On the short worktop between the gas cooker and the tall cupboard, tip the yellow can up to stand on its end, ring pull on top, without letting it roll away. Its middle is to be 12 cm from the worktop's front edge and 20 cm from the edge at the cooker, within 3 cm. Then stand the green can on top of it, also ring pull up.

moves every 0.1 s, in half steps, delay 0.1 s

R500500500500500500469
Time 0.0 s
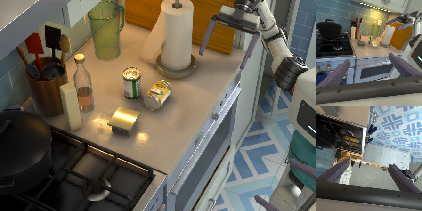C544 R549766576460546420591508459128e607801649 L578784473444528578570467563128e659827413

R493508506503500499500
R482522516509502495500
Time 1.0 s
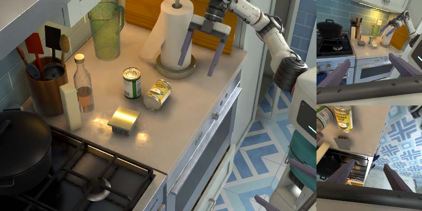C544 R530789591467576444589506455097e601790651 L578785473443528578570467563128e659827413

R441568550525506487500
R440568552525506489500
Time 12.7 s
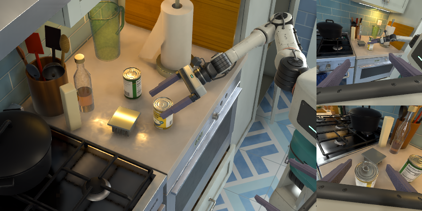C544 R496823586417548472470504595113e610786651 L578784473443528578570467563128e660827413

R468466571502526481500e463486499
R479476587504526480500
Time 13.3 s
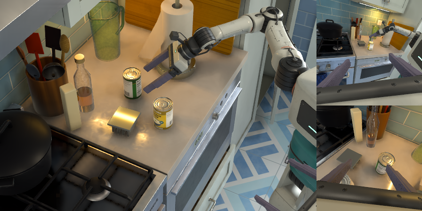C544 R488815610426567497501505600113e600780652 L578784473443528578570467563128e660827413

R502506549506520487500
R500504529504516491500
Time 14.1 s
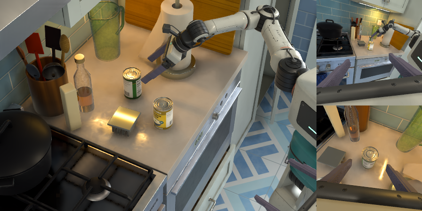C544 R488816622435575512518500598113e596779651 L578784473443528578570467563128e659827413

R478524505
R466540507
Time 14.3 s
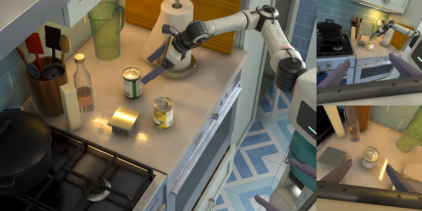C544 R487817622435575512518500598113e596779651 L578784473443528578570467563128e659827413

R457550507
R455554508501500498500
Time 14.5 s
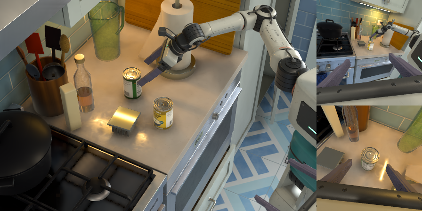C544 R485819623435575512518500598113e593778651 L578784473443528578570467563128e659827413

R457552509
R464544508
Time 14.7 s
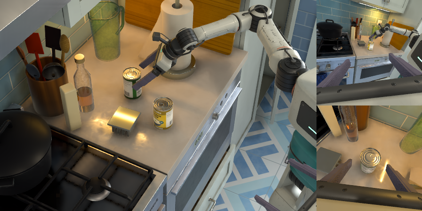C544 R479827624435575512518500598113e589778650 L578784473443528578570467563128e659827413

R472534505
R477526503
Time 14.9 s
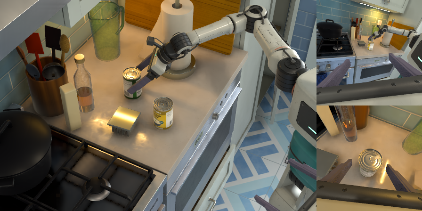C544 R474832625436576512518500598113e586778649 L578785473443528578570467563128e659827413

R481522503500500500460
R486516502500500500460
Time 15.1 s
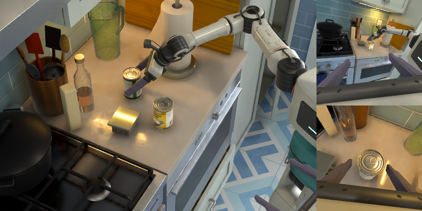C544 R472834625436576512518500598113e583778649 L578784473443528578570467563128e659827413

R490510502500500500460
hold
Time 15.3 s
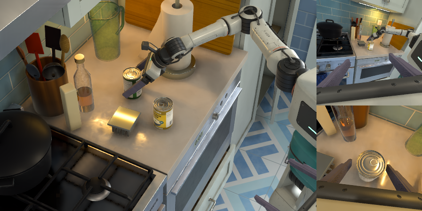C544 R470837626436576512518500598113e582778648 L578785473443528578570467563128e659827413

R500502500500500500460
R500500500500500500460
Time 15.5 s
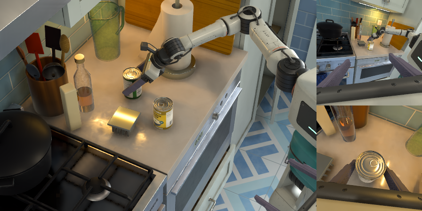C544 R469837626436576512518499598075e581778648 L578785473443528578570467563128e659827413

R500500500500500500490
R500500500499500502490
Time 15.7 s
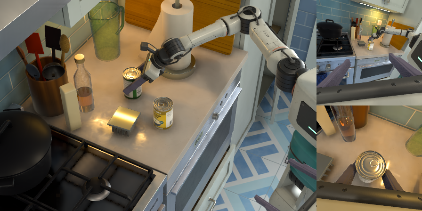C544 R469837626436576512518499598068e581778648 L578784473443528578570467563128e659827413

R500500500500500500490
R500500500500500500500
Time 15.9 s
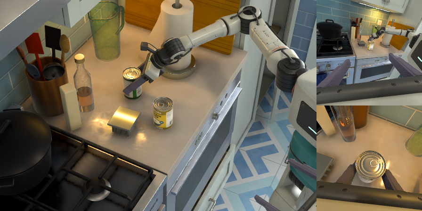C544 R469837626436576512518500598068e581778648 L578784473443528578570467563128e659827413

hold
R500500500
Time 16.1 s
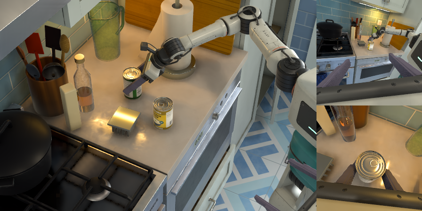C544 R469837626436576512518500598068e581777648 L578785473444528578570467563128e659827413

hold
hold
R502480496e504508502 Le502500501
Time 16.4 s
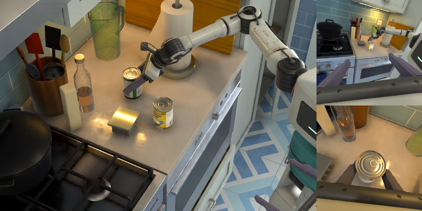C544 R469837626436576512518499598068e581777648 L578784473444528578570467563128e659827413

R506458492
R512430479
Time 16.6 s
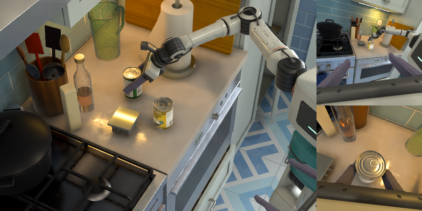C544 R470837626436576512518499598068e581778648 L578785473444528578570467563128e659827413

R523416464501500503500
R530416452
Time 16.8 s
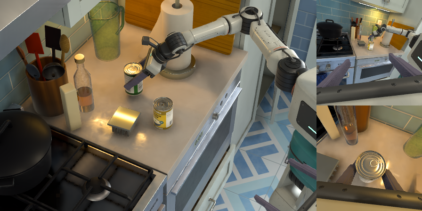C544 R471830624436576512518500598068e582778648 L578784473444528578570467563128e659827413

R535426446
R540434439e489504500
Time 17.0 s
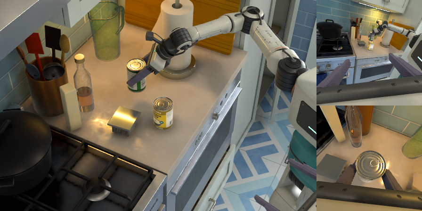C544 R475819617435575512518499598068e583778648 L578785473444528578570467563128e659827413

R544440434499498502500e485504494
R549448430e482502492
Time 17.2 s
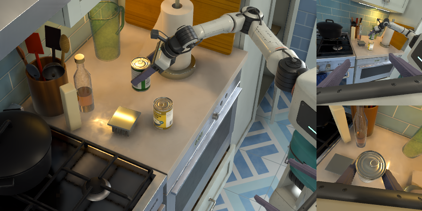C544 R480812611435575512518499598068e582778648 L578785473444528578570467563128e659827413

R552458427500498500500e475500491
R557472427e472498490
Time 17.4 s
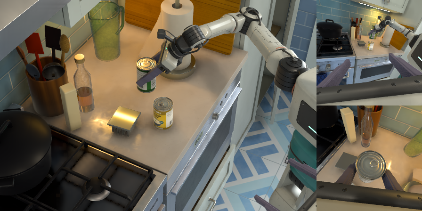C544 R485807603434575512517500599068e580779648 L578784473444528578570467563128e659827413

R558484427500498500500e473498488
R551498439500496500500
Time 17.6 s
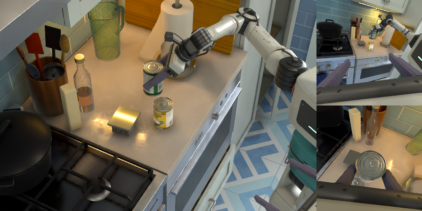C544 R491805595435575512516499599068e577778646 L578785473444528578570467563128e659827413

R538508453499496497500
R524514471
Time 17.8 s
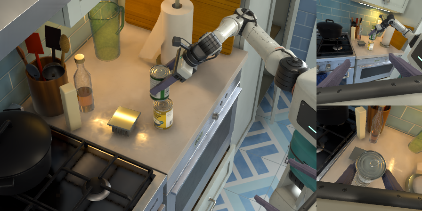C544 R497805589434575511515499599068e575778645 L578785473444528578570467563128e659827413

R512514488
R504508495
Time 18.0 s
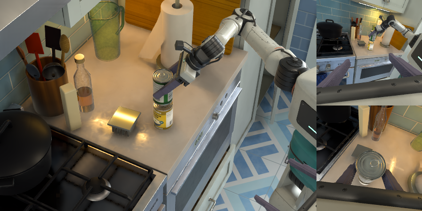C544 R499807587435575510515499599068e574778645 L578785473444528578570467563128e659827413

hold
hold
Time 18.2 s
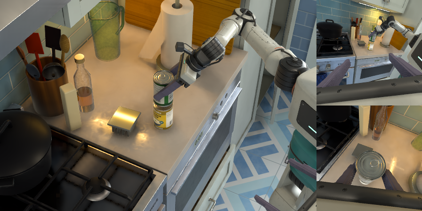C544 R499808587435575510514499599068e574778645 L578784473444528578570467563128e659827413

hold
R500502500
R500506500
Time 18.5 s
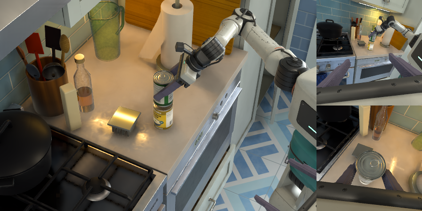C544 R499808587435575510514499599068e574778645 L578784473444528578570467563128e659827413

R500512500502500501500
R502514501
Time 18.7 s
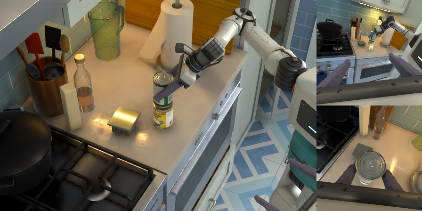C544 R499809587435575510515499599068e574778645 L578785473444528578570467563128e659827413

R502512501
R500510500
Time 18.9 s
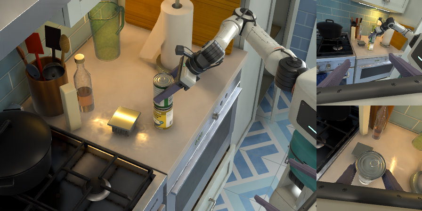C544 R499811587435575510514499599068e574778645 L578785473444528578570467563128e659827413

R500506500
R501506498
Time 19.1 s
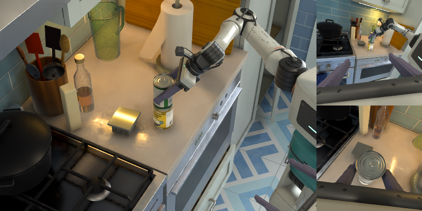C544 R499812587435575510514499599068e575778645 L578784473444528578570467563128e659827413

hold
hold
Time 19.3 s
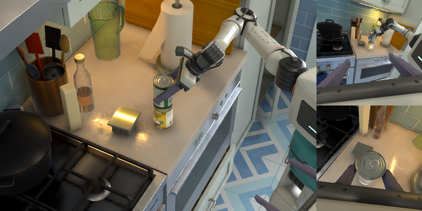C544 R499812587435575510515499599068e575778646 L578784473443528578570467563128e659827413

R500504500500500500537
R500500500500500500540
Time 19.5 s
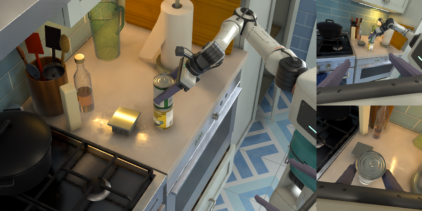C544 R499812587435575510514499599068e575778645 L578785473443528578570467563128e660827413

R500500500502500501540
R500500500502500501540
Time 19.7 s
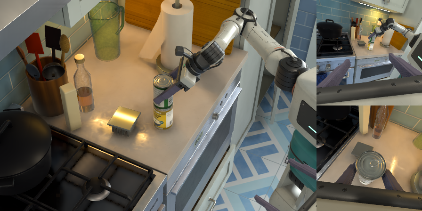C544 R499812587435576510514499599077e575778646 L578785473444528578570467563128e660827413

R500500500500500500526
hold
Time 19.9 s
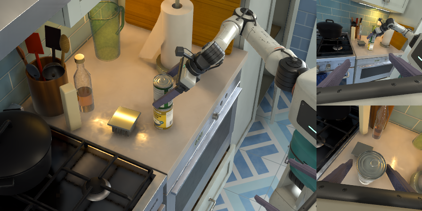C544 R499812587435575511514499599108e575778645 L578785473444528578570467563128e659827413

hold
hold
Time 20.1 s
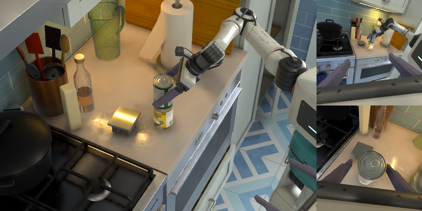C544 R499812587435575510514499599113e575778645 L578784473444528578570467563128e659827413

hold
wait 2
Re506488501
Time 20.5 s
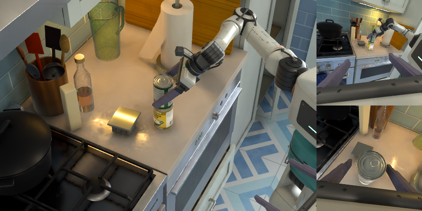C544 R499812587435575510514499599113e575778645 L578784473444528578570467563128e659827413

Re510476502
Re510474502
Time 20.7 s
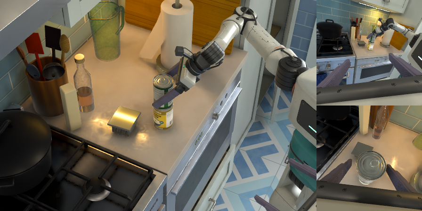C544 R499812587435575510514499599113e575777646 L578784473444528578570467563128e660826413

Re507478503
Re512462503
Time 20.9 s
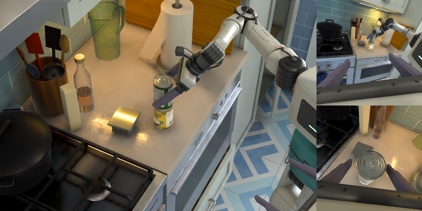C544 R499812587435575510514499599113e575776646 L578785473443528578570467563128e660826413

Re510466502
Re508474501
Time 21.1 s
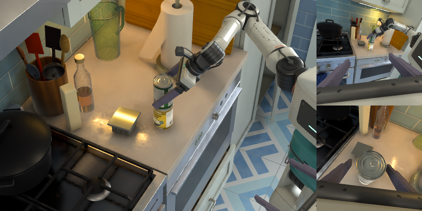C544 R499812587435575510514499599113e576772646 L578785473443528578570467563128e660826413

Re507470499
Re511466500
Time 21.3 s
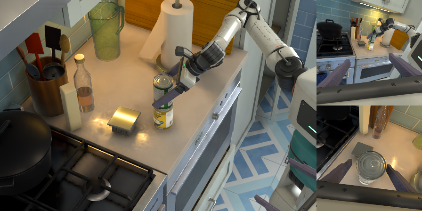C544 R499812587435575510514499599113e577769646 L578784473444528578570467563128e659826413

Re512464499
Re511462496
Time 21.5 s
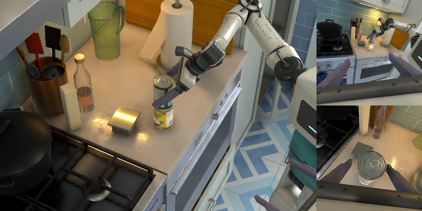C544 R499812587435575511515499599113e578765646 L578784473444528578570467563128e660826413

R504492500e512464497
R509476500e513474499
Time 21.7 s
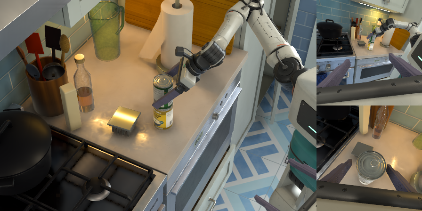C544 R499812587435575510514499599113e579761645 L578785473443528578570467563128e660827413

R512456497
R512436497
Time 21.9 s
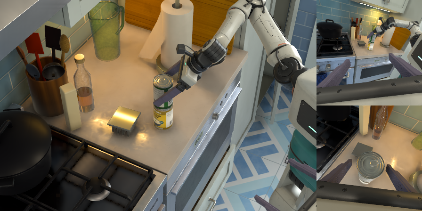C544 R500808587435575510515499599113e580758645 L578784473444528578570467563128e660826413

R512424499
R509422500
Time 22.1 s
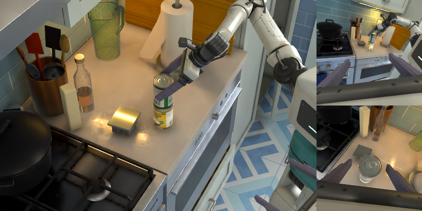C544 R501803586435575510514499599113e581758645 L578784473443528578570467563128e660826413

R507422499
R505422498
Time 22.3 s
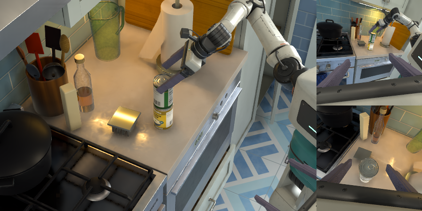C544 R502792586435575510514499599113e579759645 L578784473443528578570467563128e660826413

R504432500e491476490
R504446500e512458492
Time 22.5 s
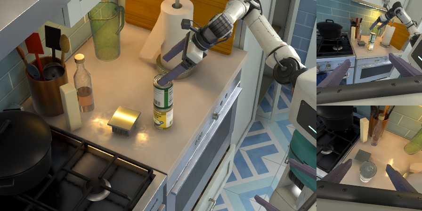C544 R503785586435575510514499599113e576760644 L578785473443528578570467563128e660826413

R505464498
R501484498
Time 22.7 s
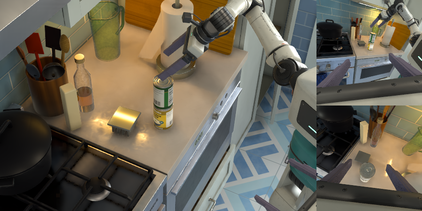C544 R503779586435576510515499599113e577755643 L578785473443528578570467563128e659827413

hold
hold
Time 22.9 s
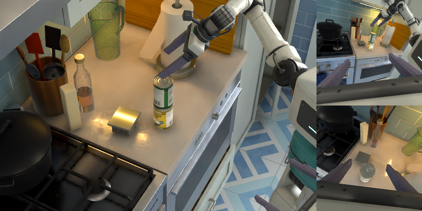C544 R504777586435575511515499599113e577754642 L578784473443528578570467563128e659827413

hold
hold
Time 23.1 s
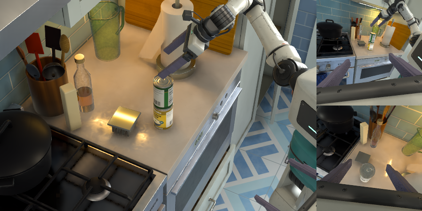C544 R504777586435575510515499599113e577754642 L578784473444528578570467563128e659827413

hold
hold
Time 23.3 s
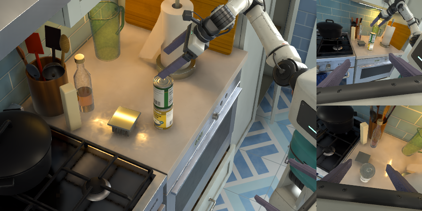C544 R504777586435575510514499599113e577754642 L578784473443528578570467563128e659827413

hold
hold
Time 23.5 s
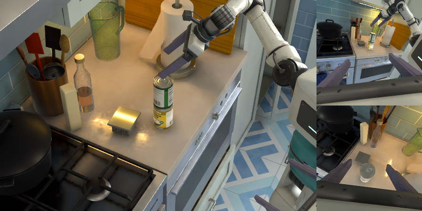C544 R504777586435575510514499599113e577754642 L578784473443528578570467563128e659827413

hold
hold
